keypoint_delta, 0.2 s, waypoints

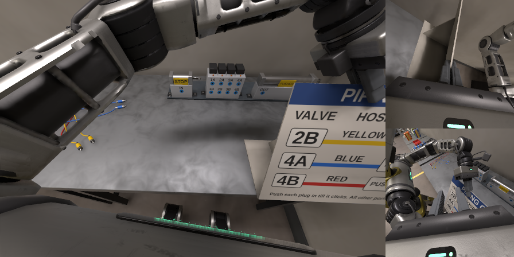R 362 0 92, -78 47 42, 47 0 88, 28. L 328 152 192, 65 64 -40, -3 -50 -87, 3. Base. Head 8 53. Camera 402, 0 80 60, 100 0 0

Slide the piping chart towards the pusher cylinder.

R500500500500500500500500500 L501500500500502504500498496 B500500500
